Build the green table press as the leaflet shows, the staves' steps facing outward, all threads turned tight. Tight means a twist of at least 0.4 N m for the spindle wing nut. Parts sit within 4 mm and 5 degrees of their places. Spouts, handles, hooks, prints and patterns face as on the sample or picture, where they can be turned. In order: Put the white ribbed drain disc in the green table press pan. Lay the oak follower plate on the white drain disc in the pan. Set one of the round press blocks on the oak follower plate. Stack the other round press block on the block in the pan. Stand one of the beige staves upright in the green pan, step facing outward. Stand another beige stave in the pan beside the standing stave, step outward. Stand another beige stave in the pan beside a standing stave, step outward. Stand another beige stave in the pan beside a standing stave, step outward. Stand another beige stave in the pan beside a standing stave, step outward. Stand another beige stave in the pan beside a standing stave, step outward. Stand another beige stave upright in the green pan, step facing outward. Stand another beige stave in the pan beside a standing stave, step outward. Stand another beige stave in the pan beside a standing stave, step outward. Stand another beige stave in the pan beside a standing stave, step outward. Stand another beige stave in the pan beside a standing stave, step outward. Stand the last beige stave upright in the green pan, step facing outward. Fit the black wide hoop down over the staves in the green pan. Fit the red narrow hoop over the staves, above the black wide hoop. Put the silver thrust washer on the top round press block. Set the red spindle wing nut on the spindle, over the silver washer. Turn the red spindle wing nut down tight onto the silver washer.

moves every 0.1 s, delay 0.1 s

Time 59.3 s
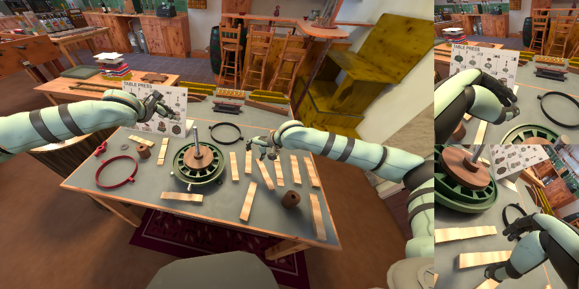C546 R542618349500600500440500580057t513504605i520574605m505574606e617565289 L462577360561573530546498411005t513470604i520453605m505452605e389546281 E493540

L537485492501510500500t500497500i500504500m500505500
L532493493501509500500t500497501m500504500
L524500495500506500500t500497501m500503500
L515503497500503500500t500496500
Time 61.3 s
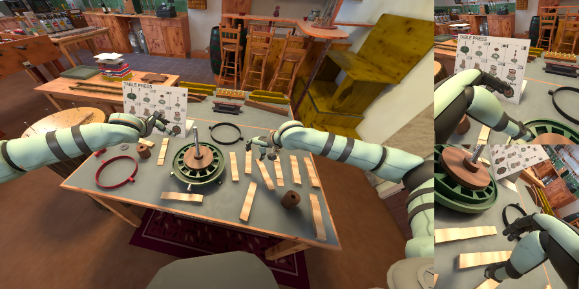C546 R542618349500600500440500580057t513504605i520574605m505574606e617565289 L451596362557574537555500416071t513504605i520422607m505418606e387555279 E493540

L461533511499488500500i500496498e489515484
L461533511500488500500i500496498e491514486
L461533510500489501500i501496498
L461533511500489501500i501496498
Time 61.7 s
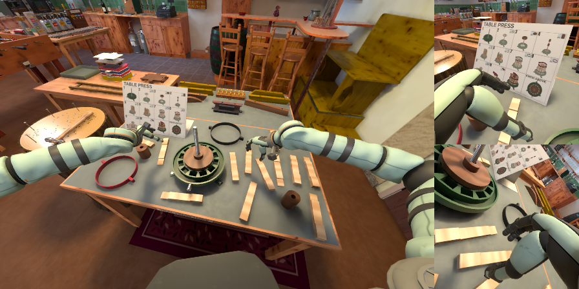C546 R542618349500600500440500580057t513504605i520574605m505574606e617565289 L433610366549574546568500427072t513504605i519421607m505418606e384561275 E493540

L461533511500489500500i501496498
L462532510500489500500i500496498
L466529509500490501500i500497498e500512495
L472524508500491501500i500497498
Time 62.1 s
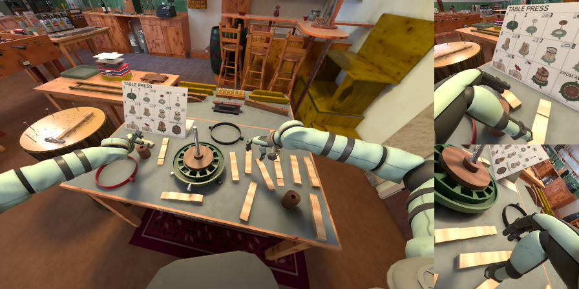C546 R542618349500600500440500580057t513504605i520574605m505574606e617565289 L415624371541574553579500439072t513504605i520421607m505418606e385569272 E493540

L480517506500494501500i500497498
L488511505500496500500i500496498
L495506503i500496498
Li501496498
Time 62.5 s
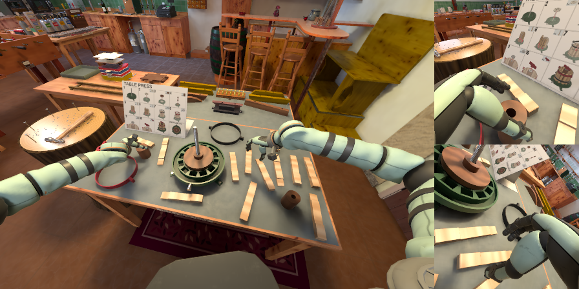C546 R542618349500600500440500580057t513504605i520574605m505574606e617565289 L407631373537574556584500445072t513504605i519421607m505418606e386573273 E493540

Li501496498
Li501497498
L500501501t500499499i500494498m500502499
L500506501t500497499i500496498m500504499
L501512501i500496498m500505500
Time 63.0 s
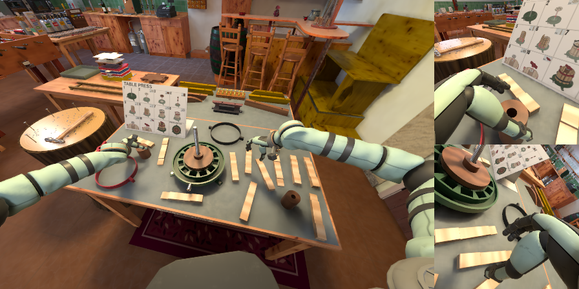C546 R542618349500600500440500580057t513504605i520574605m505574606e617565289 L406632373536574556584500446071t513503605i520420607m505419605e386573273 E493540

L501515501t500496500m500506501
L501515501t500494500i500497498m500506500
L501514501t500494500i500497498m500505500
L502513501t500495500i500492498m500505500
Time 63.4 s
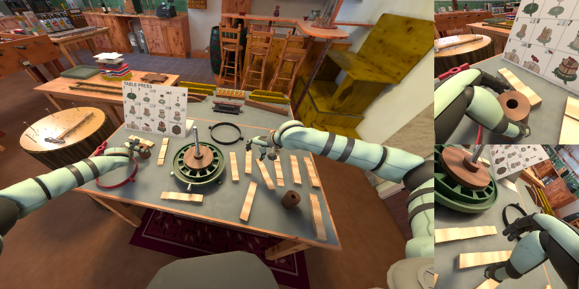C546 R542618349500600500440500580057t513504605i520574605m505574606e617565289 L406638372537574556584500446062t513498604i520420607m505426605e388577273 E493540

L501509501t500495500m500505500
Lt500495500m500505500
Lt500495500m500505500
L501501502t500499500m500501500
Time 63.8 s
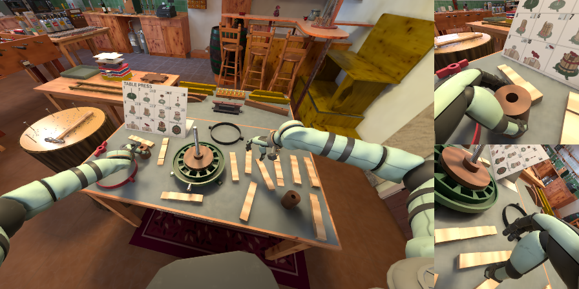C546 R542618349500600500440500580057t513504605i520574605m505574606e617565289 L407641372537574556584500446058t513493604i520413605m505431605e389579273 E493540

Lt500488500i500506502m500505499
Lt501477497i500512503m500510498
Lt502469493i499516503m500514496
Lt501472494m500516496
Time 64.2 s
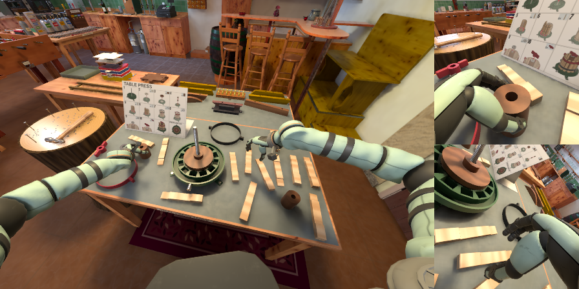C546 R542618349500600500440500580057t513504605i520574605m505574606e617565289 L407641373536574556584500446051t514488605i520420607m505430605e390580273 E493540

Lt501473493i500509500m499520495
Lm499522495
Li500504500
Li500502500m500522494
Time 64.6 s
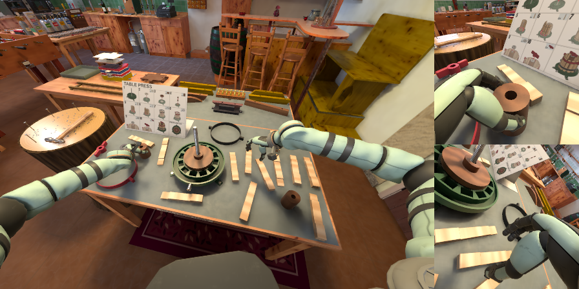C546 R542618349500600500440500580057t513504605i520574605m505574606e617565289 L407641373536574556584500446045t514487605i519428607m505429605e390580273 E493540

L500501501
Lt499473492
hold
hold
L500501501
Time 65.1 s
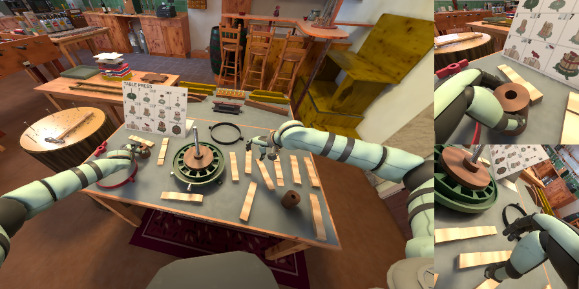C546 R542618349500600500440500580057t513504605i520574605m505574606e617565289 L406641373536574556584500446045t515486604i519428607m505429605e390580273 E493540

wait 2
L501499501
L501497501t498473493
L503491501e492490497
L506485500500501500500
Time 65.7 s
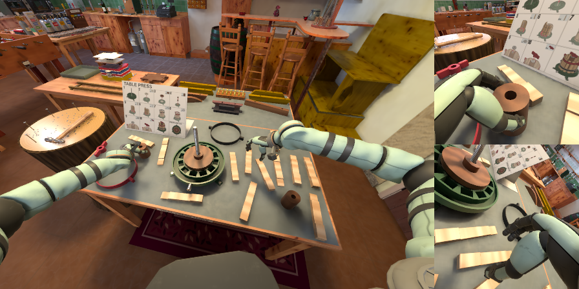C546 R542618349500600500440500580057t513504605i520574605m505574606e617565289 L407640372537574556584500446045t514486604i519428607m505429605e389579273 E493540

L511478499500502500500
L517473497500503500500
L524468496500505500500
L529466495499506500500
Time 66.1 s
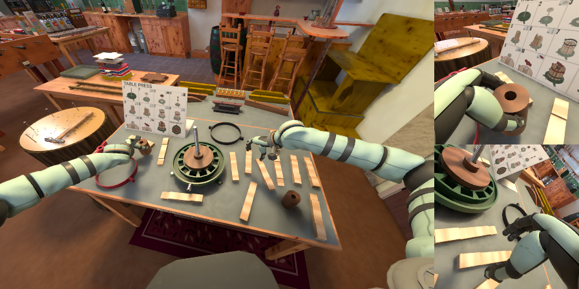C546 R542617349500600500440500580057t513504605i520574605m505574606e617565289 L412629371538574555582500443045t513487604i519428607m505429605e386574272 E493540

L533465495499506499500e492478498
L535464495500507499500e493478499
L536464494500508499500e494480499
L535464494500509499500e495480500
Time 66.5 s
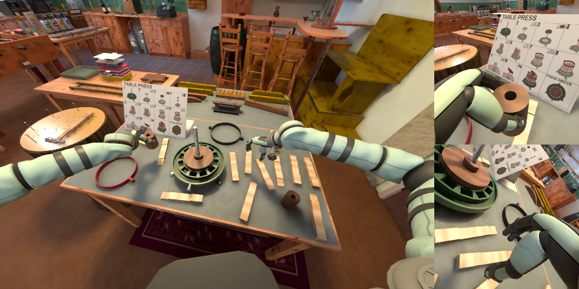C546 R542618349500600500440500580057t513504605i520574605m505574606e617565289 L427613368544574551576499435045t513487604i519428607m505429605e384566274 E493540

L535463495500510500500
L535463495499509500500
L534463495500509500500
L535464495500510499500
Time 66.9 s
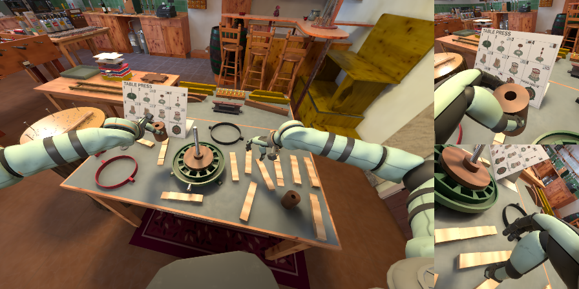C546 R542618349500600500440500580057t513504605i520574605m505574606e617565289 L442597364551574544566499425045t513487604i519428607m505429605e385558276 E493540

L535464495500511499500
L535464495500511500500
L537466494500512500500e503478504
L538470493500512500500
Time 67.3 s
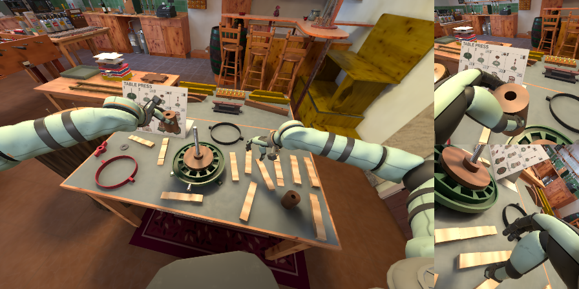C546 R542618349500600500440500580057t513504605i520574605m505574606e617565289 L458581361558574535553499415045t513487604i519428607m505429605e388550281 E493540

L538477493500512501500
L536485493500511501500
L530493494500509500500
L524500496501507500500
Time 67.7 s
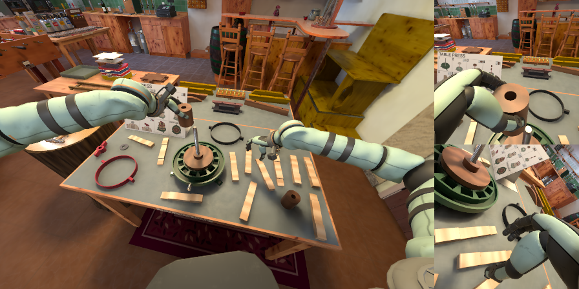C546 R542618349500600500440500580057t513504605i520574605m505574606e617565289 L474572356562574525538500407045t513487604i519428607m505429605e394544286 E493540

L515504498500505500500
L507505500
L503503501500501500500
hold
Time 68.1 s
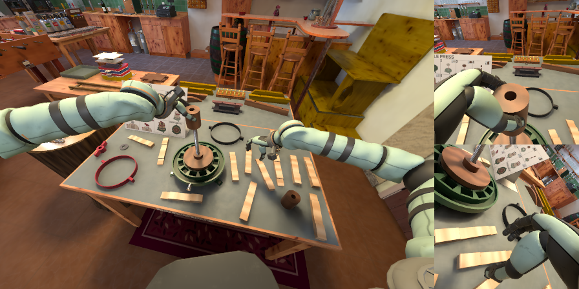C546 R542617349500600500440500580057t513504605i520574605m505574606e617565289 L479573355563574521532500405045t513487604i519428607m505429605e396545288 E493540

hold
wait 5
L503501502500500501500
L504502502500500502500
L503504502
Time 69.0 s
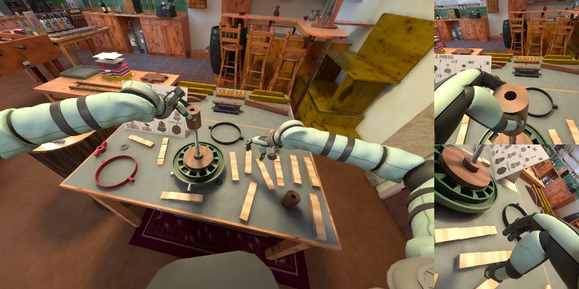C546 R542617349500600500440500580057t513504605i520574605m505574606e617565289 L480573355563575521532500405045t513487604i519428607m505429605e397545288 E493540

L501505501
L501507501
L501510502
L501515502
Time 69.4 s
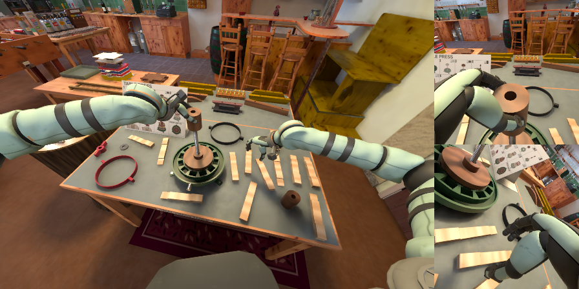C546 R542618349500600500440500580057t513504605i520574605m505574606e617565289 L480575355562575521532501405045t513487604i519428607m505429605e397546289 E493540

L501520502
L501528502
L501536502e494518494
L501539502
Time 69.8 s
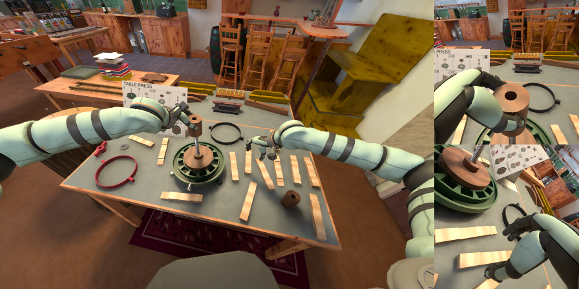C546 R542617349500600500440500580057t513504605i520574605m505574606e617565289 L480584355562575521532501405045t513487604i519428607m505429605e397552289 E493540

L501539502
L501540502
L501538502
L501533502i501501500
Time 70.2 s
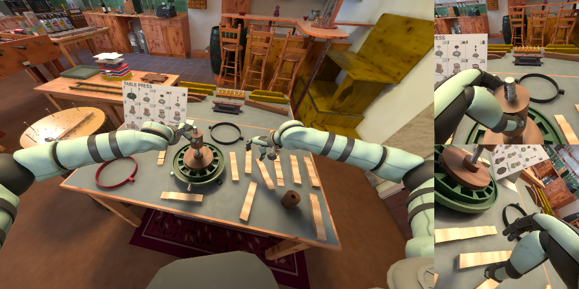C546 R542618349500600500440500580057t513504605i520574605m505574606e617565289 L480602355562575521532501405045t512487604i519428607m505430605e398563288 E493540

L500526502
L501517502e496506494
L501510502e495501496
Le495501496
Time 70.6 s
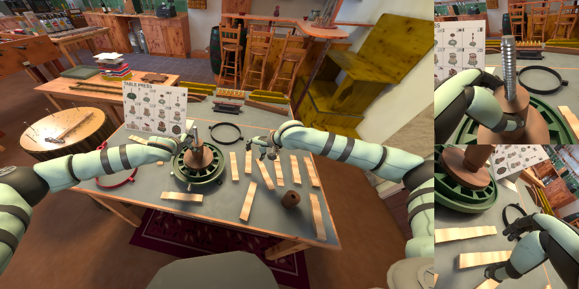C546 R542618349500600500440500580057t513504605i520574605m505574606e617565289 L480613355562575521532501405045t512487604i520428607m505430605e399570287 E493540

hold
hold
L501502502
Rt500497500i500503500m500503500 Lt501479495m499516496
Rt500492500i500508500m500508500 Lt500493499i500501500m500506499
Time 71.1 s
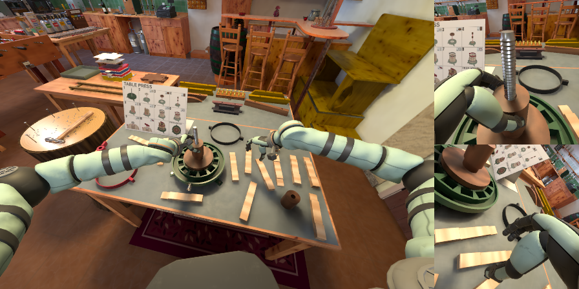C546 R542618349500600500440500580057t513504605i520574605m505574606e617566289 L480614355562575521532501405045t513487604i520428607m505429605e399571287 E493540

L500502502t500501500i500499500m500499500
R502501501 Lt499501500i500498500
Lt499501500i500497500m500498500
R504501500499500501500 L498499500t499501500i500497500m500498500
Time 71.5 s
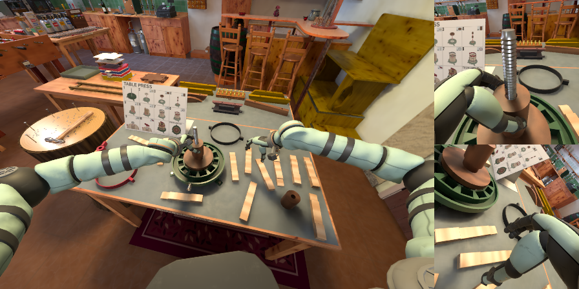C546 R542618349500600500440500580072t513497605i520582605m505581606e617565289 L480614355562575521532501405049t514489605i520427607m505428605e399571286 E493540

R507501499498500502500 L494497499t499506500i500493500m500494500
R510501497497500503500 L488494497t499514499i500490498m500494500
R514502494496500504500 L483492495499501501500t500511500i500490498
R516503492495500506500 L475491494499503503500t500506500m500498500
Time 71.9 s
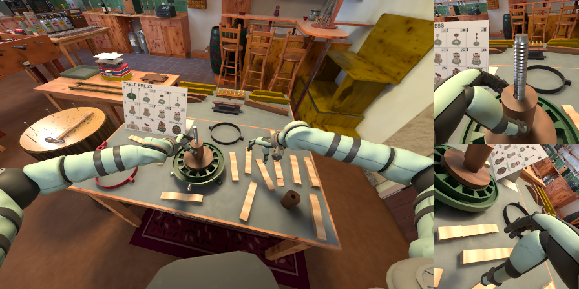C546 R545618347496600497440500580073t513496605i520582605m505582606e619564287 L475612353562576521532501405064t512498604i521419606m505422605e396569285 E493540

R518503490494500507500 L469490494499504505500
R521505487493500507500 L466490494499507508500t500499500i499501500
R522505485492500508500 L465491494499510510500i499503500e475463479
R522505483492500510500 L464492494499511512500i500503500
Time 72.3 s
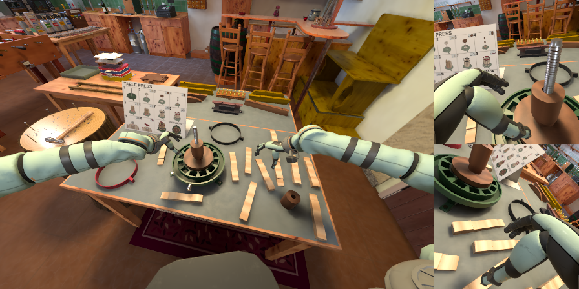C546 R553619341486598488440501580073t513496605i520582605m505582606e624561280 L461608350556581515523502403070t512501604i520415606m505421605e387560279 E493540

R522507482492500510500 L464492493499512513500i500503500
R521508481492501509500 L465492492499512513500i500504500
R521508480492501510500 L466493491499512514500i500504500
R521509479493501510500 L467493490500513514500
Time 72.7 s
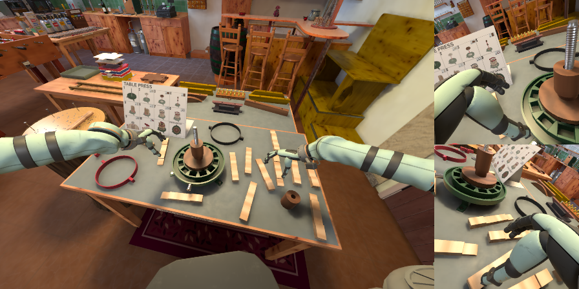C546 R561621332471593477441502581073t513496605i520582605m505582606e629558271 L444604346541591506505504400067t513500604i520420606m505421605e380546271 E493540

R522510479493501510500 L468493490500513513500
R522512478493501510500 L468493489500512513500
R521513478493502510500 L468494489500513514500
R519512481494502509500 L467494488500513514500
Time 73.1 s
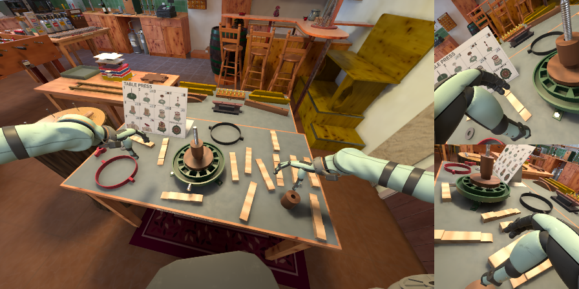C546 R570625321457585469442501582073t513496605i520582605m505582606e633558262 L428601340523597500484504401066t513500604i520422606m505421605e376537263 E493540

R517511484495501507500e504506481 L467494489501512513500
R514511487496501506500e503509482 L469495491501511511500
R511510489497501505500e502508484 L473496493501509509500
R508508493497501504500e502506485 L481497495500507507500
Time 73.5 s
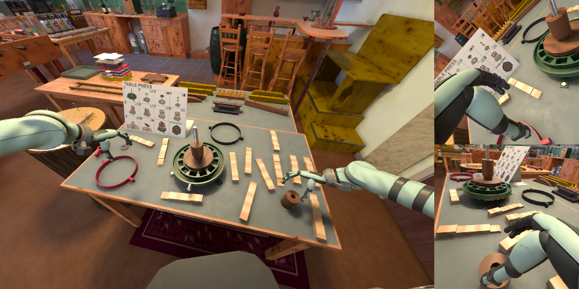C546 R576630314447577465444500583073t513496605i520582605m505582606e634563254 L413599335505600500467501406066t513500604i520422606m505421605e373533255 E493540

R506506495498501503500 L488498498500505504500
R504504499 L495500500500502502500
R502502501
hold
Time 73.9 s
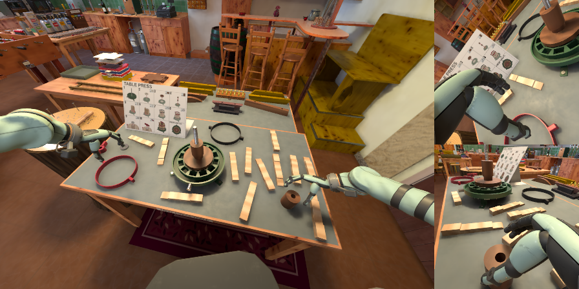C546 R578631311444574464445500584073t513496605i520582605m505582606e634566250 L408598334500600500461500408066t513500604i520422606m505421605e372532251 E493540

hold
R501511501499500500500t500503500i500498500m500498500e499507495
R501520501t500505500i500495500m500496500e497518493
R502522501e496521492
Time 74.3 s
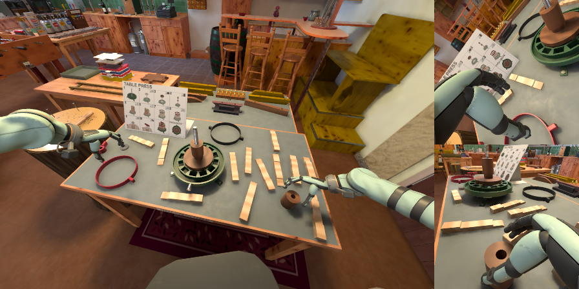C546 R578634311444574463445500584070t513498605i520581605m505581606e634569250 L408598334500600500461500408066t513500604i520422606m505421605e372532251 E493540

R502521501t500504500i500496500m500496500e496518492
R501513502t500504500i500495500m500495500e498508493
R501506502t500504500
Rt500504500i500496500m500495500
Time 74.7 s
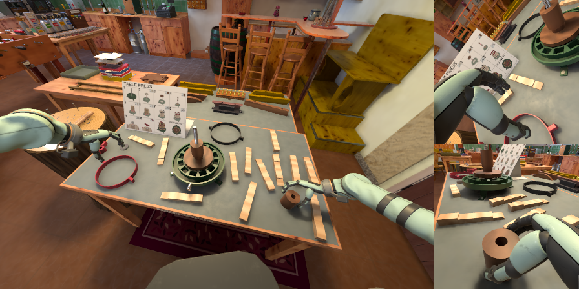C546 R578641311444574463445500584059t513503605i520575605m505575606e631578248 L408598334500600500461500408066t513500604i520422606m505421605e372532251 E493540

Rt500504500i500495500m500495500
Rt500504500m500495500
Rt500504500i500495500m500495500
Rt500504500i500495500m500495500
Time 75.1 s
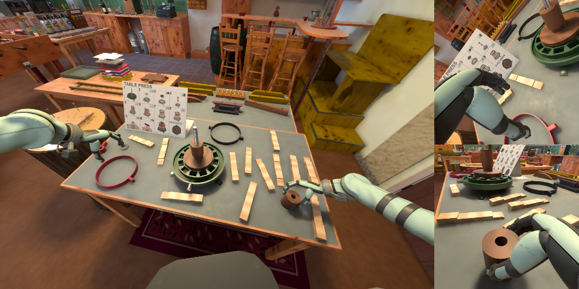C546 R578641311444574463445500584050t513507605i520570605m505570606e631578248 L408598334500600500461500408066t513500604i520422606m505421605e372532251 E493540

Rt500499500i500495500m500500499
Ri501500500m500499499
Rt500512499i500496499m500494498
Rt501525497i499491499m500488498
Rt502533493i499486498m500485497
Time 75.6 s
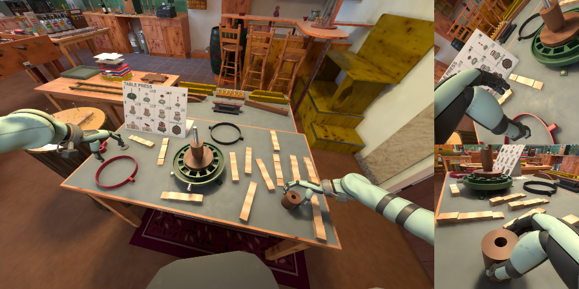C546 R578641311444574463445500584048t513507605i520567605m505569605e631578248 L408598334500600500461500408066t513500604i520422606m505421605e372532251 E493540

Ri499486498
Rt502531492i499484497m500483496
hold
R501499502500501501500
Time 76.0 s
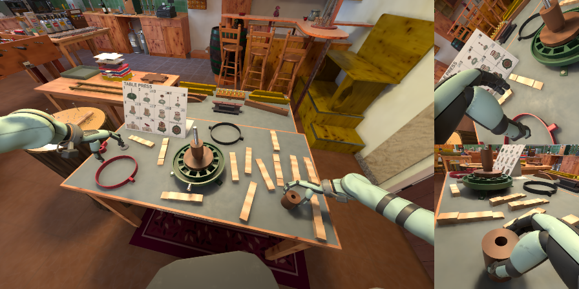C546 R578641311444574463445500584044t513510605i520566605m506568605e631578248 L408598334500600500461500408066t513500604i520422606m505421605e372532251 E493540

R501496503
R500491503
R496486504
R489482507500499500500
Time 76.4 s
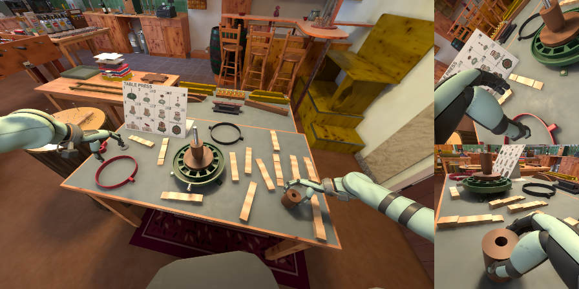C546 R577638311443574464446500584044t513510604i520566605m506568605e632577248 L408598334500600500461500408066t513500604i520422606m505421605e372532251 E493540

R482478510
R474475514500499500500
R467474517500498501500
R464474519500498501500
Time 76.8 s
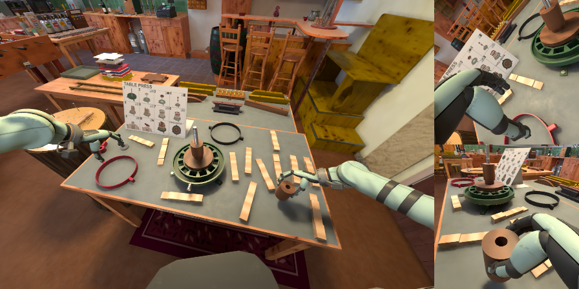C546 R567627316444574463444500583044t513510604i520566605m506568605e633572252 L408598334500600500461500408066t513500604i520422606m505421605e372532251 E493540

R462474520501498501500t503531492i498484497
R461474520501498501500
R462474520500498500500 L501500501
R462473520500498500500
